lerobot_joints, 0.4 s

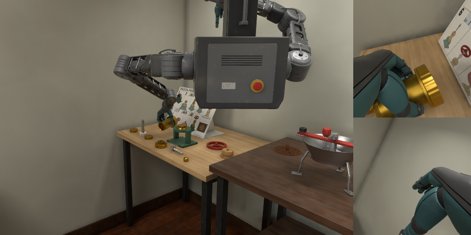R joints 125 16 -75 94 57 -102 80, 517 15 694, 52 1 -85, 84 -19 51, 96, tips 15 -12 123, 21 106 124, 4 106 125, -13 107 122. L joints 88 52 -119 98 -140 54 -50, 599 294 85, 20 -30 -93, -65 -76 11, 50, tips 14 -15 124, 21 -81 125, 3 -80 126, -13 -80 122. Torso joints 407. Base. Camera -1128 220 564, 97 1 -25, 1 -100 0
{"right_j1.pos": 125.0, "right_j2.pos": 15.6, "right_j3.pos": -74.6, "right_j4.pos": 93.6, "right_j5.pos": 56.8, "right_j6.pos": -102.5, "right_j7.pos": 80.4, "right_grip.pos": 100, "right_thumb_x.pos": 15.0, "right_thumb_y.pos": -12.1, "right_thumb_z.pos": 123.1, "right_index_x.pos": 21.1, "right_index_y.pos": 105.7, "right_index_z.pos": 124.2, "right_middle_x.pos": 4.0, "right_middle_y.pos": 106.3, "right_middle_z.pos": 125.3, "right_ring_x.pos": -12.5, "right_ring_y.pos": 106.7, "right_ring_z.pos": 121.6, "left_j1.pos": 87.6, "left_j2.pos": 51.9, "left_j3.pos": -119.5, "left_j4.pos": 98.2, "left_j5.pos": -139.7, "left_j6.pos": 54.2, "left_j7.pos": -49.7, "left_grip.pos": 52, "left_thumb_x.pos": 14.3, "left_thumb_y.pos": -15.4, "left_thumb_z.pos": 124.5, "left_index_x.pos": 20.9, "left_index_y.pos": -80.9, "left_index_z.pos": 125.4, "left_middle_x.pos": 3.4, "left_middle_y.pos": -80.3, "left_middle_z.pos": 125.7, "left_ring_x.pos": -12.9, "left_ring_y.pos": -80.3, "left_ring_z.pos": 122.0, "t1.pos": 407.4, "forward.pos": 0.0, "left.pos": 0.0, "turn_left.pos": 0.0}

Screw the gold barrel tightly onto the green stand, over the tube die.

{"right_j1.pos": 125.3, "right_j2.pos": 15.4, "right_j3.pos": -74.5, "right_j4.pos": 93.0, "right_j5.pos": 56.9, "right_j6.pos": -102.4, "right_j7.pos": 80.1, "right_grip.pos": 100, "right_thumb_x.pos": 14.9, "right_thumb_y.pos": -12.0, "right_thumb_z.pos": 123.1, "right_index_x.pos": 21.1, "right_index_y.pos": 105.6, "right_index_z.pos": 124.3, "right_middle_x.pos": 3.9, "right_middle_y.pos": 106.3, "right_middle_z.pos": 125.3, "right_ring_x.pos": -12.6, "right_ring_y.pos": 106.7, "right_ring_z.pos": 121.6, "left_j1.pos": 85.4, "left_j2.pos": 41.7, "left_j3.pos": -111.2, "left_j4.pos": 82.8, "left_j5.pos": -108.8, "left_j6.pos": 75.5, "left_j7.pos": -31.4, "left_grip.pos": 37, "left_thumb_x.pos": 16.8, "left_thumb_y.pos": -58.4, "left_thumb_z.pos": 109.5, "left_index_x.pos": 20.0, "left_index_y.pos": -55.5, "left_index_z.pos": 119.8, "left_middle_x.pos": 4.0, "left_middle_y.pos": -65.0, "left_middle_z.pos": 122.2, "left_ring_x.pos": -12.6, "left_ring_y.pos": -73.2, "left_ring_z.pos": 121.1, "t1.pos": 404.7, "forward.pos": 0.0, "left.pos": 0.0, "turn_left.pos": 0.0}
